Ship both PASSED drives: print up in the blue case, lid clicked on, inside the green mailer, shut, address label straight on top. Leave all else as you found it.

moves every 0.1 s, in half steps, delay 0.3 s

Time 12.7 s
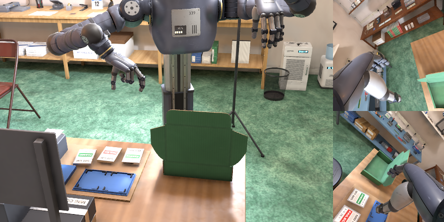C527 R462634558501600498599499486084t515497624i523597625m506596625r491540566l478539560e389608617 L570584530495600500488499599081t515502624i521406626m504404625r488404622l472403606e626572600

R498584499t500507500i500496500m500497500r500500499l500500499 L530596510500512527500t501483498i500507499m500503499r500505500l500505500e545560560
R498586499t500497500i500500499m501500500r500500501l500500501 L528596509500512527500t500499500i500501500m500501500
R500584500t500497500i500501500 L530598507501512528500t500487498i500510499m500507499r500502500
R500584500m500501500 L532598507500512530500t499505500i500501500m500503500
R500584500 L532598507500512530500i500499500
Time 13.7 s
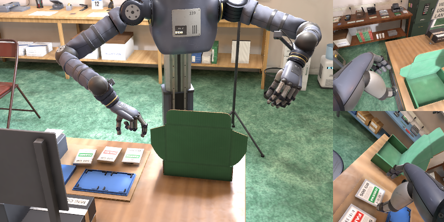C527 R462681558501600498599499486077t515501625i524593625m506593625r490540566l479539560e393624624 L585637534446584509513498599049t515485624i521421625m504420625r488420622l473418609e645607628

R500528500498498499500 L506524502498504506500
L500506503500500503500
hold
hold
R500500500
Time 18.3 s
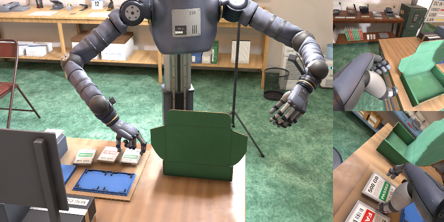C527 R460699557500600497598499482076t515502624i524593625m506592625r490540566l478539560e397631625 L589652535434574513519500598050t515486624i521421625m504421626r488420622l473418609e642616631

R499514502
Rt500498500
R500500500
Rt501498500
Rt500504500i500496500m500496500
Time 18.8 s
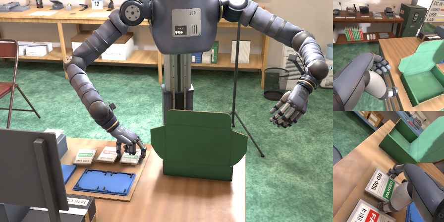C527 R460704557500600497598499482075t515503624i524593625m506592625r490540566l478539560e399634625 L589652535434574513519500598050t515486624i521421625m504421626r488420622l473418609e642616631

Rm500495500
Rt500505500i500495500m500495500
Rt500504500i500495500m500501500
Rt500501500i499500500m500499500
Rt500508500i499497500m500496500r500500499l501500499
Rt501516499i499493500m500492499r500500497l501500497
Rt501521499i499489500m500490499
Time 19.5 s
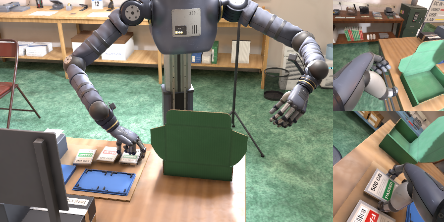C527 R460704557500600497598499482068t515506624i524589625m506589625r490540566l478539560e399634625 L589652535434574513519500598050t515486624i521421625m504421626r488420622l473418609e642616631

Rm500490499r500500497l501500497
Rt501521498i499488500m500488499r500500497
R500494500r500500497l500500498
R500478500r500500497l500500498
R498464496
R493464475500502497500i500489500r500501497l500501498
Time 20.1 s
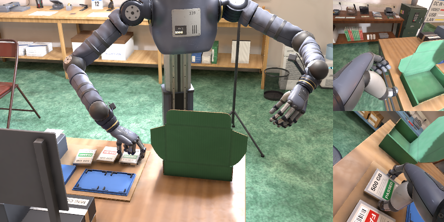C527 R460704557500600497598499482065t515508625i523587625m506587625r490540562l479539556e399634625 L589652535434574513519500598050t515486624i521421625m504421626r488420622l473418609e642616631

R488470452499502494500
R484484434499502492500
R481496424499502492500r499501499l500501498
R481500421499502492500
R480498423498500493500
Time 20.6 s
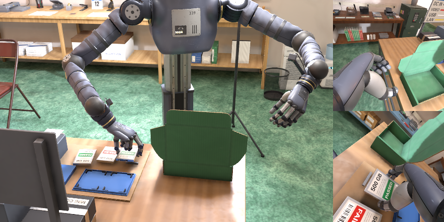C527 R458696549503600497598496481065t515507625i524587626m507587625r490540558l479540553e399632623 L589652535434574513519500598050t515486624i521421625m504421626r488420622l473418609e642616631

R485498437498500496500r500501499
R490498456498502496500
R497498478
R498498493
hold
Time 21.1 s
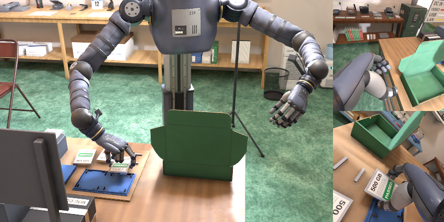C527 R453696529510599496597489480065t515507624i524587626m507587625r490542556l478541551e409636609 L589652535434574513519500598050t515486624i521421625m504421626r488420622l473418609e642616631

hold
R496504482500498500500
R493510462
R494512454500498500500
R495514456500498500500
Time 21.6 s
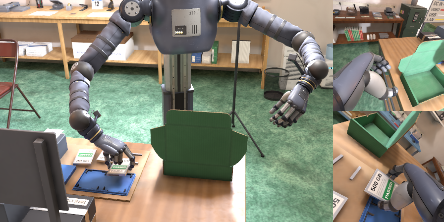C527 R453696527511599495597489480065t515507624i524587626m507587625r490542556l478541551e411636607 L589652535434574513519500598050t515486624i521421625m504421626r488420622l473418609e642616631

R496516472500498500500
R497520490
R500518500
R499514502
R500508500
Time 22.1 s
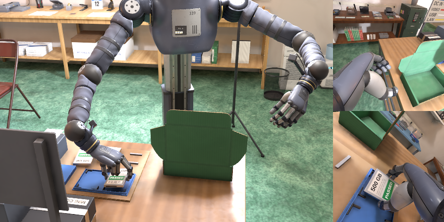C527 R451701517511599496598488482065t515507624i524587626m507587625r490542556l478541551e421635596 L589652535434574513519500598050t515486624i521421625m504421626r488420622l473418609e642616631

hold
hold
R499500502t500511500i500495500m500495500
R497498500t500501500i500501500m500501500
R493498502t500499500i500502500m500501500
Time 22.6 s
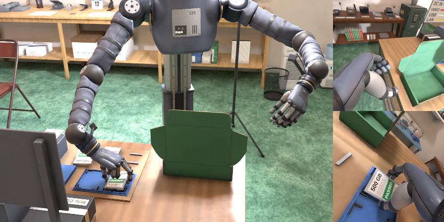C527 R451703517511599495598488482065t515507624i524587626m507587625r490542556l478541551e423635595 L589652535434574513519500598050t515486624i521421625m504421626r488420622l473418609e642616631

R490498503t500497500i500503500m500502500
R493494502t500496500i500503500m500503500
R496486502t500495500i500504500m500504500r500499502l500499501
R496466502l500498505
R491450508i499501500r500499506l500499504
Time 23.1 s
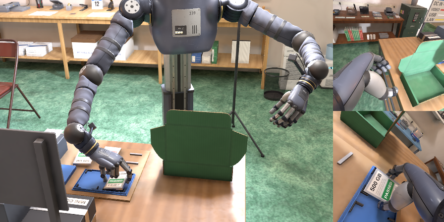C527 R450703518511599495598488482071t515505625i524591626m507590626r490542556l478541551e422635595 L589652535434574513519500598050t515486624i521421625m504421626r488420622l473418609e642616631

R469462535500496503500r500499504
R446486562501494506500l501500502e437488555
R436502577501492506500m500499500r500500502e434484563
R431508581502492504500r500500502l500500502
R431510581502492504500r500500502l500500502
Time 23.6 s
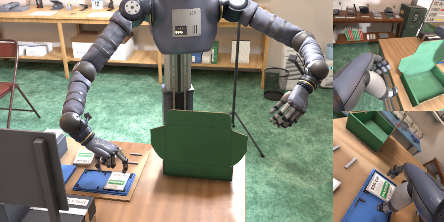C527 R445694523509599495598490483078t515501624i524593626m507593626r490540562l478540555e414634600 L589652535434574513519500598050t515486624i521421625m504421626r488420622l473418609e642616631

R432508579501492506500r500500502
R433508577501492506500r500500502l500500502
R437508575502494507500r500500502
R448508561502494504500l501500501
R462506544500496503500
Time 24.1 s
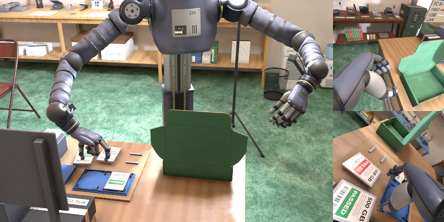C527 R426696545504600496599496491078t515500624i523593626m507593626r490540565l478540558e398628619 L589652535434574513519500598050t515486624i521421625m504421626r488420622l473418609e642616631

R481504523
R495502506502498501500
R500500500
hold
R497500500
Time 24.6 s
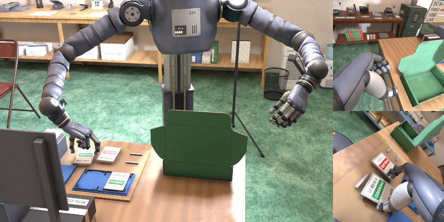C527 R415698558501600497600499494078t515500624i523593626m507593626r490540566l479540559e390621629 L589652535434574513519500598050t515486624i521421625m504421626r488420622l473418609e642616631

R492506501500502500500
R487512500
R490518500
R496520499
R500520500
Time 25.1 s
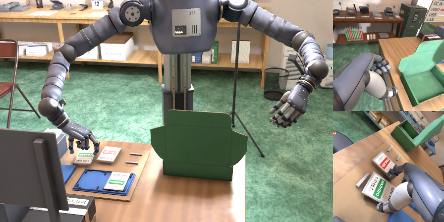C527 R414699558501600497600499494078t515500624i523593626m507593626r490540566l479540559e390622629 L589652535434574513519500598050t515486624i521421625m504421626r488420622l473418609e642616631

R500520500
Ri500499500
Rm499500500
R500502500
hold
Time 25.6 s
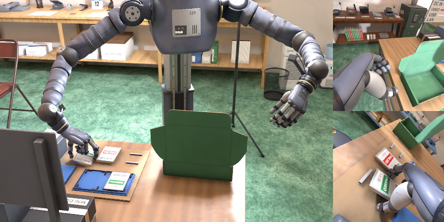C527 R413704557501600497600499494078t515500624i523594625m507593625r490540566l479540559e393625628 L589652535434574513519500598050t515486624i521421625m504421626r488420622l473418609e642616631

Ri500498500
Rt500507500i501500500
Rt500502500i500499500m500499500
Rt500506501i500496501m500496500r500500498l500500499
Rr500500497l500500498
Rt500506500i500495500m500495500l500500497
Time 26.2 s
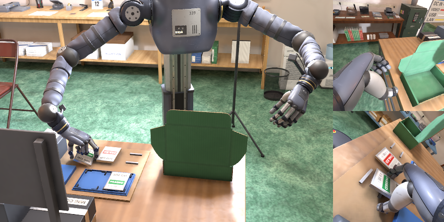C527 R413704557501600497600499494077t515502625i524594625m506593625r490540566l479540559e393625628 L589652535434574513519500598050t515486624i521421625m504421626r488420622l473418609e642616631

Rr500501498
Rr500501498
Rt500503499i500494500m500495499
Ri500493500m500494499
Rt500503500m500494500
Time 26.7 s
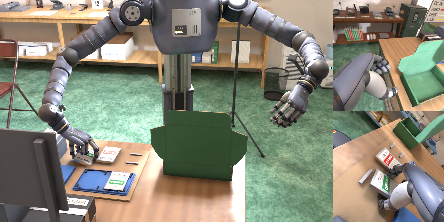C527 R413704557501600497600499494066t515510625i524591625m506591625r490541563l479540556e393625628 L589652535434574513519500598050t515486624i521421625m504421626r488420622l473418609e642616631

Rt500504500i500492500m500493500
R494502501502500501500t500505500i500492500m500493500l500500499
R494492501t500506499i499492500m500492499r500500499
R497468498t500495500i500496500m500496500r500499503l500499503
R509456482500504503500t499493500r500499505l501499503
R530468453501508506500t499493500r500500504
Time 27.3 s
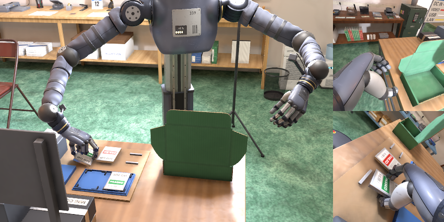C527 R414704557501600498600499494054t515517624i524586625m506586625r490541562l479540556e393625628 L589652535434574513519500598050t515486624i521421625m504421626r488420622l473418609e642616631

R549484430501512508500t500497500i500501500l500500501
R556494417500514510500t500499500m500501500l500500501
R551498421500512510500t500501500e538518439
R540500435501510508500
R528500456499508504500
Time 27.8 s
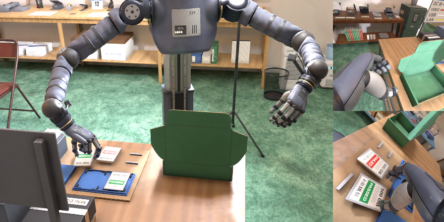C527 R420696546496600499599504487058t515510624i524583625m506582625r490540566l479539559e394625623 L589652535434574513519500598050t515486624i521421625m504421626r488420622l473418609e642616631

R513500482
R502498497499500502500
hold
hold
R484504525504494495500t500493500i500508500m500507500
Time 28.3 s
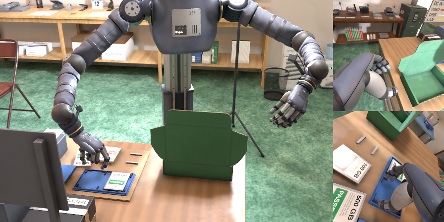C527 R428696533491600500598509480058t515510624i524583625m506583625r490540566l479539559e402629611 L589652535434574513519500598050t515486624i521421625m504421626r488420622l473418609e642616631

R465506551506490492500t500490500i500510500m500510500
R449508572507486488500t500492500
R442508582509482484500
R449508572510484487500
R464506553507488490500
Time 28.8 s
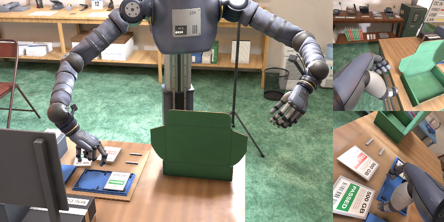C527 R423697541494600502599506486073t515503624i524591625m506591625r490540566l479539559e400628614 L589652535434574513519500598050t515486624i521421625m504421626r488420622l473418609e642616631

R483504527
R495502506503498500500
hold
hold
R499514504
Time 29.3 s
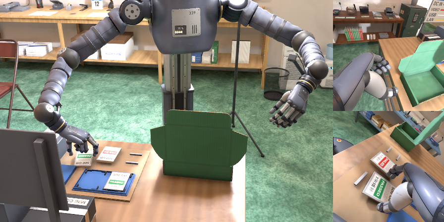C527 R414699555503600507600497497077t515501624i524593625m506593625r490540566l479539559e395625621 L589652535434574513519500598050t515486624i521421625m504421626r488420622l473418609e642616631

R498526506
R499528504
R500522503
R502512501
hold
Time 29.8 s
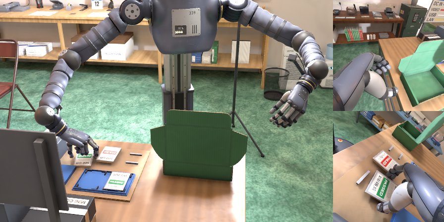C527 R413703556503600508600497497077t515501624i524593625m506593625r490540566l479539559e396627621 L589652535434574513519500598050t515486624i521421625m504421626r488420622l473418609e642616631

hold
Rt500505500i500495500m500496500
Rt500506500i500494500m500495500
Rt500506500i500494500m500495500
Rt500506500i500501500m500495500
Rt500504500i500497500m500499500
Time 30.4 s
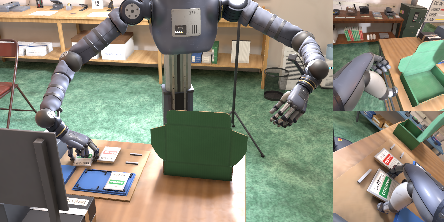C527 R414705556503600508600497497072t515503624i524590625m506591625r490540566l479539559e397628620 L589652535434574513519500598050t515486624i521421625m504421626r488420622l473418609e642616631

Rt501511500i499493500m500495500r500500498l500501499
Rt501519499i499489500m500491499r500500497l501500497
Rt501521499i499488500m500490499l501500497
R500496500t501522498i499487500m500489499r500500497l501500497
R500480500r500500497
R501464498l500500498
R508460489499502502500r500500497l500500498
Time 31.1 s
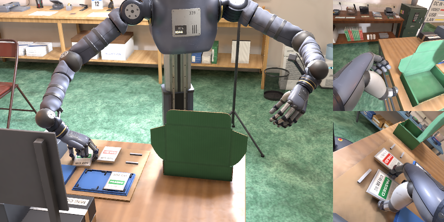C527 R414705556503600508600498497065t515507624i524587625m506587625r490540563l479539557e397628620 L589652535434574513519500598050t515486624i521421625m504421626r488420622l473418609e642616631

R519464474496506505500
R533478455494510508500r499500497l500501498
R543494442493512510500e515506473
R546500434493512510500
R543498435492514511500r500501499l500501499
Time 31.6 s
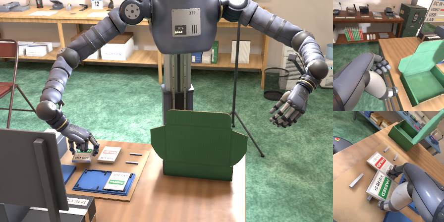C527 R416696552500600506600500494065t515507624i524587625m506587625r491540559l479539553e395625621 L589652535434574513519500598050t515486624i521421625m504421626r488420622l473418609e642616631

R538500449493512510500
R527500463494508505500
R514498481r500501499l500501499
hold
R500500500499500502500
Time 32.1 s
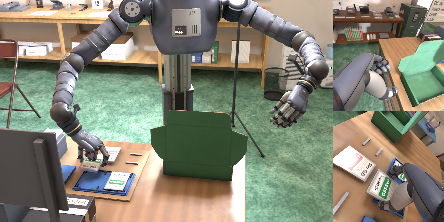C527 R427696536491600501598509482065t515507624i524587625m506587625r490541557l478541552e401628613 L589652535434574513519500598050t515486624i521421625m504421626r488420622l473418609e642616631

Rr500502499
hold
R500498497
R499502482
R496506465499500502500
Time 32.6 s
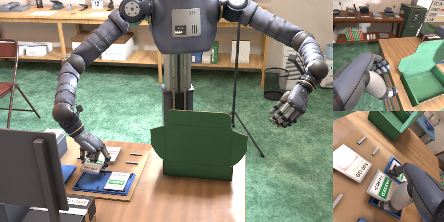C527 R428696534490600499598509481065t515507624i524587625m506587625r490542556l478542551e402629611 L589652535434574513519500598050t515486624i521421625m504421626r488420622l473418609e642616631

R496510455499502502500
R494512454499502502500
R497518470499500502500
R500522490
R500520500
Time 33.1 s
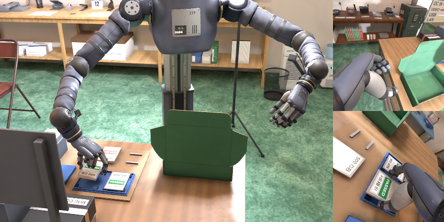C527 R427698526490599499598510480065t515507624i524587625m506587625r490543556l478542551e407630605 L589652535434574513519500598050t515486624i521421625m504421626r488420622l473418609e642616631

R499512502
R500506500
hold
hold
hold
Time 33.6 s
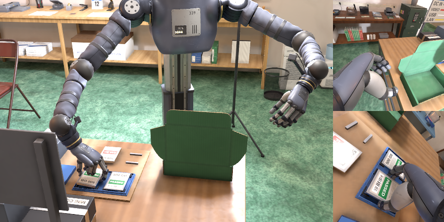C527 R427703523489599499598510480065t515507624i524587625m506587625r490543556l478542551e412631600 L589652535434574513519500598050t515486624i521421625m504421626r488420622l473418609e642616631

R500498500t501517499i500491500m500492499
R502496501t500506500i500497500m500497500
R506496499t500499500i500501500m500501500
R508496499t500498500i500502500m500502500
R508494499t500497500i500503500m500503500
R503488500t500496500i500504500m500504500
R500474500t500496500r500498504l500498504
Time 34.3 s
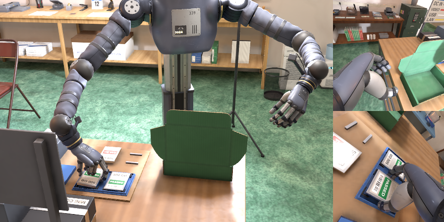C527 R428703523489599498598510480067t515506624i524588625m506588625r490543556l478542551e412631600 L589652535434574513519500598050t515486624i521421625m504421626r488420622l473418609e642616631

R500460500l500499503
R499456502m500501500r500498507l501498506
R499462502r500500504l501500503
R500480500r500500504l500500503
R500494500l500500502
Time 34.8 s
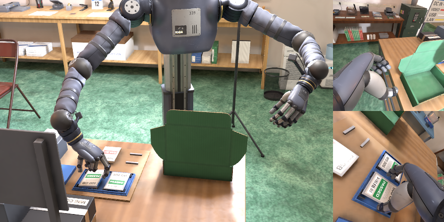C527 R429697523489599498598510480076t515501624i524592625m506592625r490541559l478540553e410630601 L589652535434574513519500598050t515486624i521421625m504421626r488420622l473418609e642616631

Rr500500502
R500500500
R500504500r500499501l500500501
R501524498r500499501
R502546497
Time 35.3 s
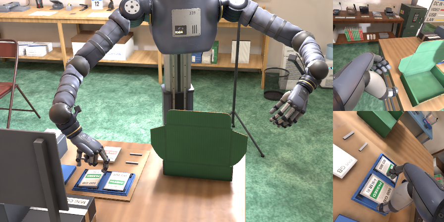C527 R429692523489599498598510480077t515500624i524592625m506593625r490541565l478540558e408628602 L589652535434574513519500598050t515486624i521421625m504421626r488420622l473418609e642616631

R500548497
R498540499
R494522501
R490506503
R488500503
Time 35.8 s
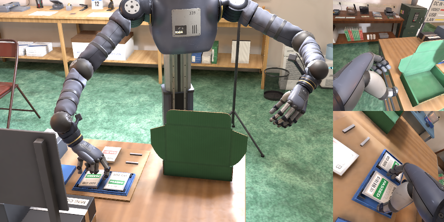C527 R429701522489599499598510480077t515500624i524592625m506593625r490540566l478540559e412630600 L589652535434574513519500598050t515486624i521421625m504421626r488420622l473418609e642616631

R489500504
R496498502
R504494498
R507480498
R508466499
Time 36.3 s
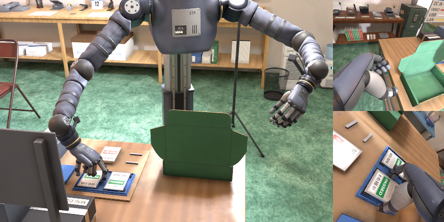C527 R426703523489599498598510480077t515500624i524593625m506593625r490540566l478540559e413631600 L589652535434574513519500598050t515486624i521421625m504421626r488420622l473418609e642616631

R507456500e478482506
R507452500
R504468498
hold
hold
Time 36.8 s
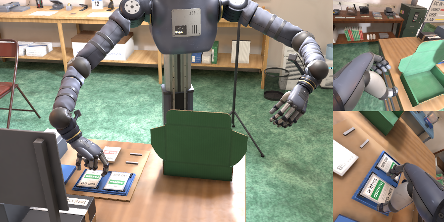C527 R428694523489599498597511480077t515500624i524592625m506593625r490540566l478540559e410629601 L589652535434574513519500598050t515486624i521421625m504421626r488420622l473418609e642616631

hold
R488498503500512500500t500504500i500496500m500496500
R474498505498526499500t500512500i500488500m500488500
R464498508497536498500t500512500i500488500m500488500
R458498509497542498500t500511500i500488500m500488500
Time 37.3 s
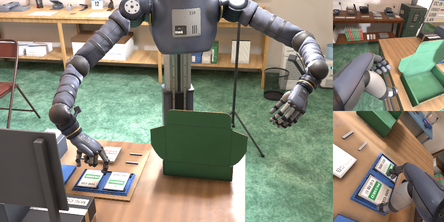C527 R428692522489599499597510479077t515501624i524592625m506593625r490540566l478540559e408627601 L589652535434574513519500598050t515486624i521421625m504421626r488420622l473418609e642616631

R457498508498542496500t500510500i500495500m500495500
R460498508498542496500t500508500i500495500m500495500
R458498509497544498500t500502500i500496500m500496500
R457498508497544498500i500499500m500499500
R457498508500542497500t501505499i499497499m500497499r500500499l501500500
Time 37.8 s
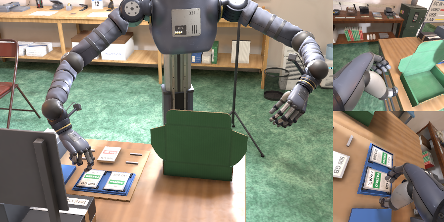C527 R418691524491600500583507445045t515517624i524577625m506577625r490540566l478540559e401627611 L589652535434574513519500598050t515486624i521421625m504421626r488420622l473418609e642616631

R458498509498542499500t500502500i500499500m500498500r499500500l501499501
R458498509497542498500t500505499i500497499m500497499l501500500
R458498509497542498500t500499500i500501500m500501500r500500501
R457500508497544498500i500501500m500501500
R454502508498544496500i500501501
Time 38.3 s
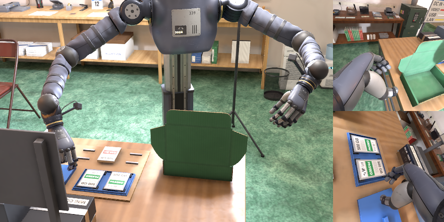C527 R406691527494600502554505416036t515521624i524573625m506573625r490540566l479539560e394623621 L589652535434574513519500598050t515486624i521421625m504421626r488420622l473418609e642616631

R453506510500542497500
R453508510498542499500
R450512510497544498500e490486513
R448514509497542498500
R454514508498536499500
